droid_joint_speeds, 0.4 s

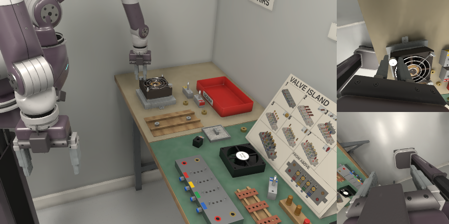R joints 45 -7 38 129 0 21 41, 218 -343 300, 0 0 -100, -100 -6 0, 94. L joints 45 55 27 79 0 19 -136, 355 487 101, 0 0 -100, 100 -1 0, 26. Torso joints 924. Base. Camera 455 -880 799, 2 84 -55, 100 -1 2

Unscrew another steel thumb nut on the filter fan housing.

[0.00, 0.00, 0.00, 0.00, 0.00, 0.00, 0.00, 0.00, 0.00, 0.00, 0.00, -0.02, 0.01, 0.03, -0.09, 1.00, 0.000, 0.000, 0.000, 0.000]
